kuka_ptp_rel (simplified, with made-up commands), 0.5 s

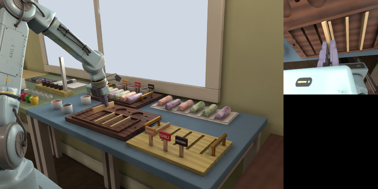R joints -48 29 -41 114 21 39 156, 528 132 89, 22 1 -97, 4 -100 0, 7. Torso joints 486. Base. Camera -89 -627 415, 72 63 -29, 65 -76 -5

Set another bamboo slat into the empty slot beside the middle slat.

PTP_REL {A1 -5.93, A2 4.16, A3 -2.46, A4 -0.01, A5 6.51, A6 -1.12, A7 -0.29}
GRIP(0.0)
